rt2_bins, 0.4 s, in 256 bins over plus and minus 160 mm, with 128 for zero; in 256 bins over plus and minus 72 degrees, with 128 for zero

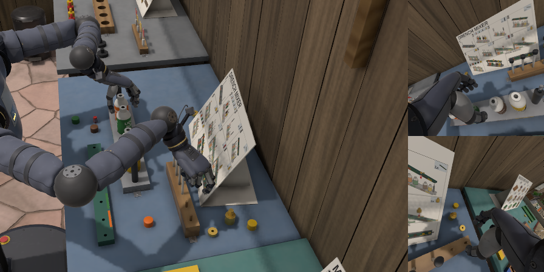R 611 -350 180, 0 1 -100, 65 -76 -1, 53, tips 15 13 125, 24 81 126, 6 81 125, -10 40 66, -21 39 59. L 461 -1 226, 3 -11 -99, -97 -23 -1, 64, tips 15 -8 125, 21 -86 126, 4 -86 125, -13 -87 122, -27 -88 109. Base. Camera 315 -1221 1129, 26 72 -64, 96 -29 5

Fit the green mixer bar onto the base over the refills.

0 157 90 62 128 129 99 114 128 128 128 128 128 128 128 128 128 128 128 128 128 128 128 74 61 100 125 127 114 86 128 128 128 128 128 128 128 128 128 128 128 128 128 128 128 128 128 128
